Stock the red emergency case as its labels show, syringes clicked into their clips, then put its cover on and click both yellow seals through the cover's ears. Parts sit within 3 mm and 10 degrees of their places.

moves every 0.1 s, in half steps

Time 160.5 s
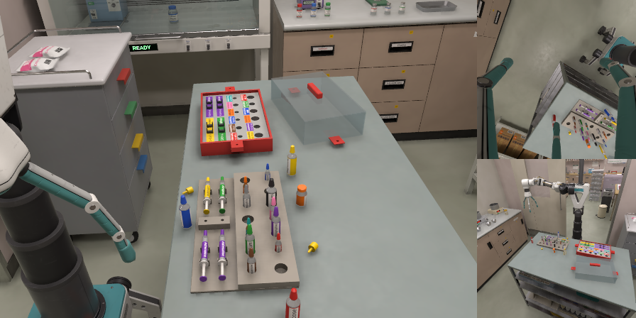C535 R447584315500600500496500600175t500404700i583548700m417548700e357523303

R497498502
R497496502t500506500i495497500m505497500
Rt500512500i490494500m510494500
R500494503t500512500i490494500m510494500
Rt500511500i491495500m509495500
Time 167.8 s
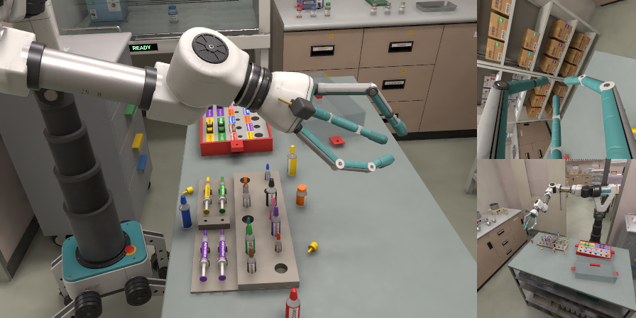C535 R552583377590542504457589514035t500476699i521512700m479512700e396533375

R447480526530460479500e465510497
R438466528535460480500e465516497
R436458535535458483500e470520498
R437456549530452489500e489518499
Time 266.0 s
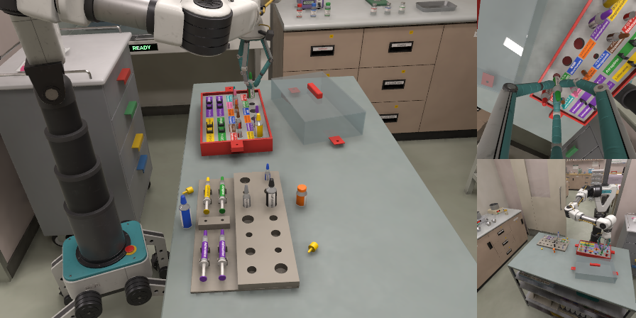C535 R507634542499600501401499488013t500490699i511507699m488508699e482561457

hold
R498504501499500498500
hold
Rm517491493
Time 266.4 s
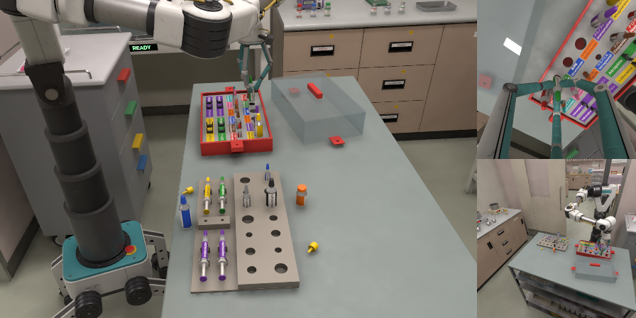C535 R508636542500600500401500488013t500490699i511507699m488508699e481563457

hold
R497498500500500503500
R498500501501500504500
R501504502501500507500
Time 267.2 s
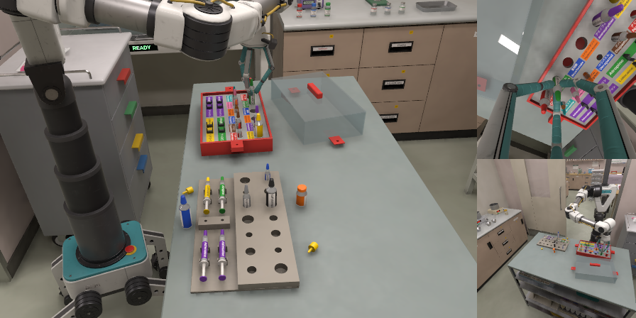C535 R508638542495600501401495488012t500490699i511507699m488508699e481564458

R498526501
R497520502
hold
hold
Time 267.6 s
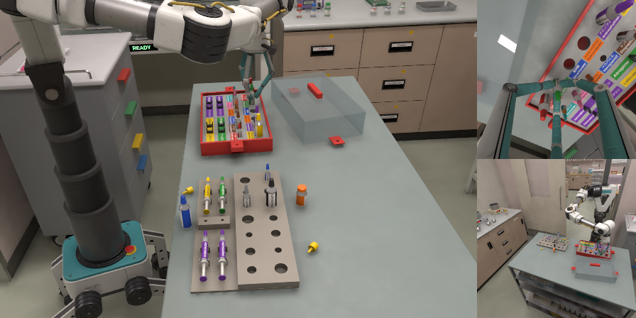C535 R508642542495600501401495488012t500490699i511507699m488508699e481566458

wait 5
R497498500
hold
hold
hold
Rt500507498i487494495m513494495
R498496501t500502500i496498499m504498499
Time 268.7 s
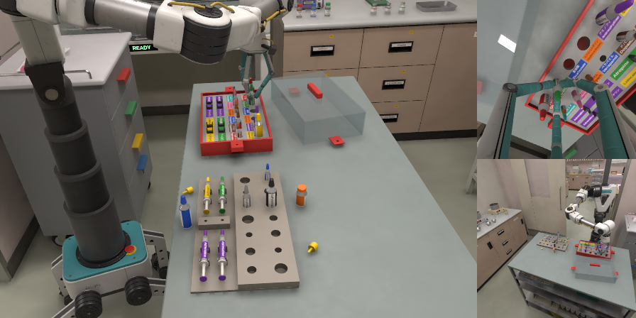C535 R508642542495600501401495488013t500490699i511507699m488508699e481566458

R497494500t500499500i501500500m499500500
R497490500i501501500m499501500
R497470500t500498500i501501500m499501500
R497444500t500498500i502501500m498501500
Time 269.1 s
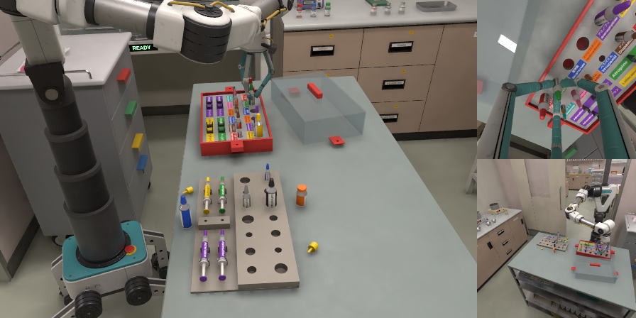C535 R508641542495600501401495488016t500488699i513508700m486509699e481565458

R494416489t500493500i504503500m495503500
R487402470t500490500i507504500m493504500
R475422433m495502500
R465454400
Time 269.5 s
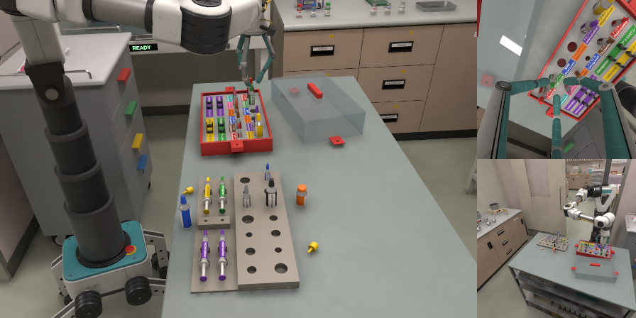C535 R507628539495600501401496488031t500479700i518511700m480512699e481559452

R459484377
R456494369500500500500t500499500
R454496371
R456496372
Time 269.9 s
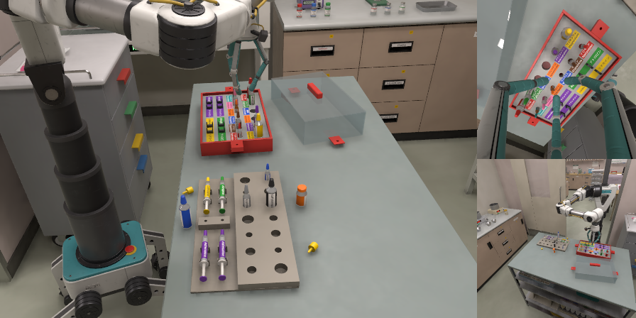C535 R500624516496600501401496488035t500476700i520512700m479512699e474558430

R454498373497500500500
R456498372
R454498373
R456498372500500500500
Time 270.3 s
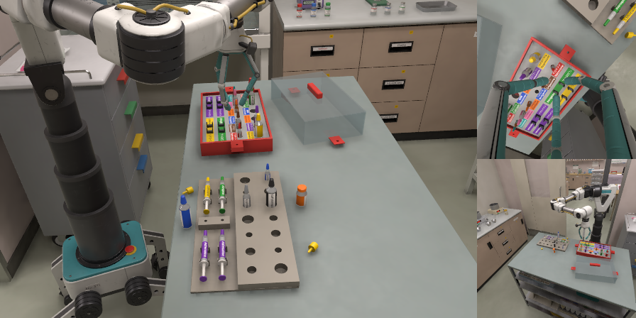C535 R493624496497600501401497488035t500476700i520512700m479512699e462555410

R456498372
R456496372499500498500
R456496372
R456496372
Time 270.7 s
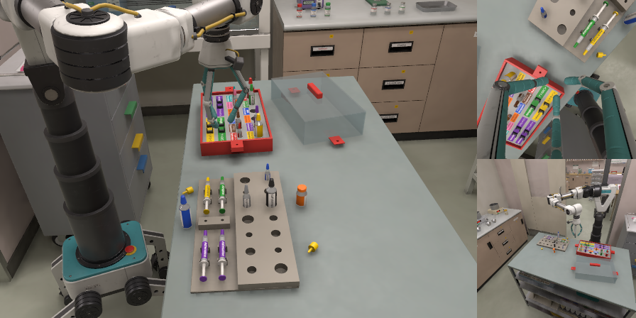C535 R485624471498600501401498488035t500476700i520512700m479512699e444549393

R456498372
R456498372499500498500
R456496372
R456496372e367442454
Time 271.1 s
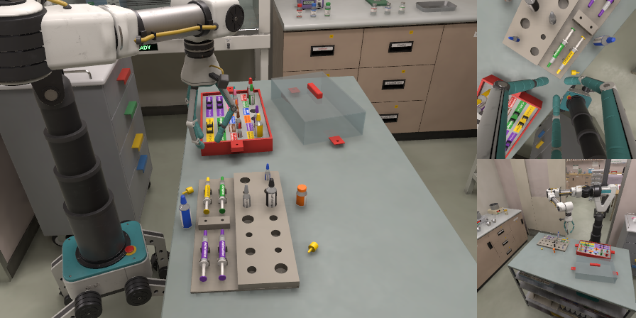C535 R478624448498600500401498488035t500476700i520512700m479512699e423539381

R456496372
R457498374
R458506378499500498500
R461518388
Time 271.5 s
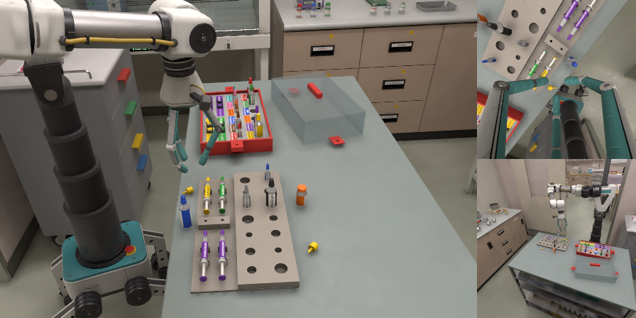C535 R471625426499600500401499488035t500476700i520512700m479512699e401530376

R471536424
R485548461e480498498
R494538489
R500520500
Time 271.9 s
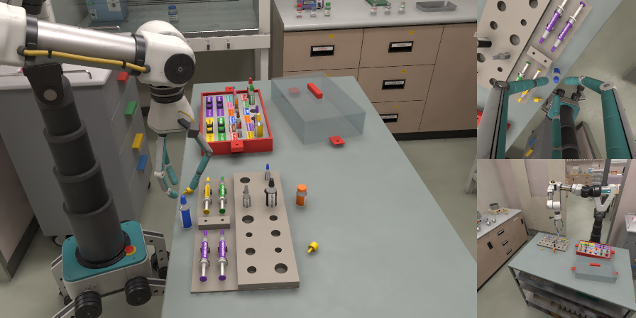C535 R467632416499600500401499488035t500476700i520512700m479512699e395527375

hold
hold
hold
hold
hold
